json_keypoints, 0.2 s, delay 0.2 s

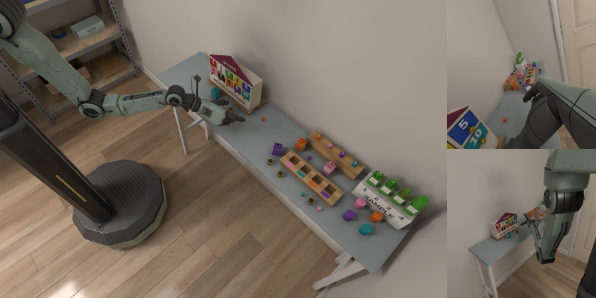R 598 -459 110, 82 -12 -56, -15 -99 0, 69, tips 20 -4 149, 19 116 150, 8 53 89, -13 48 80. Base. Camera 31 -1012 1008, 37 41 -83, 72 -69 -2
{"arm": {"points": [499.8, -444.6, 176.7, 604.6, -414.8, 109.7, 591.7, -502.8, 109.4], "thumb": [19.6, -3.8, 148.8], "index": [19.3, 115.9, 150.0], "middle": [8.0, 52.6, 89.1], "ring": [-13.4, 48.5, 79.7]}, "base": [0.0, 0.0, 0.000]}

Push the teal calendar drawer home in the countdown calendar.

{"done": true}
